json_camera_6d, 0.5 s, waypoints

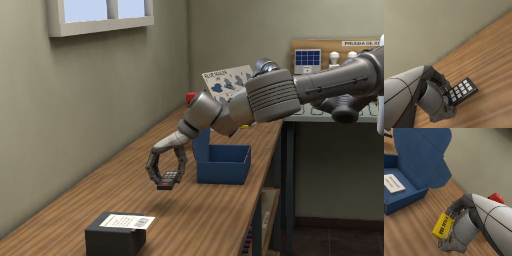R 183 -18 2155, 3 98 21, -100 4 -6, 57, tips 13 14 134, 26 87 135, 7 87 135, -11 87 131. L -67 142 1589, 2 98 21, 99 1 -15, 37, tips 14 -24 134, 25 -77 136, 7 -77 135, -11 -77 131. Base. Camera 566, -3 -98 -21
{"right": {"position": [0.183, -0.018, 2.155], "rotation": [0.066, 0.212, -0.975, -0.998, 0.039, -0.059], "gripper": 0.057, "thumb": [0.013, 0.014, 0.134], "index": [0.026, 0.087, 0.135], "middle": [0.007, 0.087, 0.135], "ring": [-0.011, 0.087, 0.131]}, "left": {"position": [-0.067, 0.142, 1.589], "rotation": [0.147, -0.211, 0.966, 0.989, 0.009, -0.149], "gripper": 0.037, "thumb": [0.014, -0.024, 0.134], "index": [0.025, -0.077, 0.136], "middle": [0.007, -0.077, 0.135], "ring": [-0.011, -0.077, 0.131]}, "base": [0.000, 0.000, 0.000]}

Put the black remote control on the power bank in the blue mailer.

{"right": {"position": [0.183, -0.018, 2.155], "rotation": [0.066, 0.213, -0.975, -0.998, 0.039, -0.059], "gripper": 0.042, "thumb": [0.011, 0.037, 0.130], "index": [0.025, 0.075, 0.134], "middle": [0.006, 0.080, 0.134], "ring": [-0.011, 0.083, 0.131]}, "left": {"position": [0.085, 0.090, 1.715], "rotation": [0.162, -0.214, 0.963, 0.986, 0.009, -0.164], "gripper": 0.022, "thumb": [0.014, -0.045, 0.129], "index": [0.024, -0.066, 0.133], "middle": [0.006, -0.071, 0.134], "ring": [-0.011, -0.074, 0.131]}, "base": [0.000, 0.000, 0.000]}
